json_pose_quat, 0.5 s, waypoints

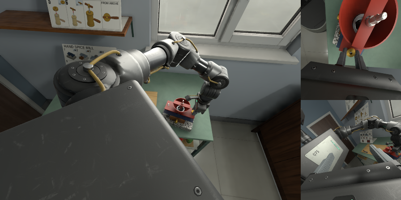R 362 -103 602, -37 93 -7, 88 32 -36, 110. L 530 291 132, -7 8 -99, 69 72 1, 25. Head 60 54. Camera 87 63 828, 30 51 -81, 86 -51 0
{"right": {"position": [0.362, -0.103, 0.602], "rotation": [0.625, -0.514, -0.520, -0.273], "gripper": 0.110}, "left": {"position": [0.530, 0.291, 0.132], "rotation": [0.047, -0.373, -0.926, -0.023], "gripper": 0.025}, "head": [1.039, 0.942]}

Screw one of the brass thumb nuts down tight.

{"right": {"position": [0.362, -0.102, 0.602], "rotation": [0.625, -0.515, -0.520, -0.273]}, "left": {"rotation": [0.054, -0.710, -0.702, -0.007], "gripper": 0.040}}
